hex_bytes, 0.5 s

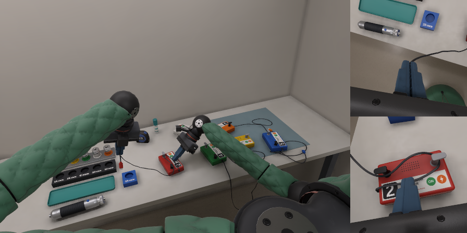R -65 802 879, -66 70 -29, -41 -1 91, 0. L -237 536 641, -29 94 17, 92 23 32, 1. Camera 845, -4 54 84, 100 8 0

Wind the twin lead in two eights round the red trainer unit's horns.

803800803800800800FFFABF5BB72082E7E0800FF9
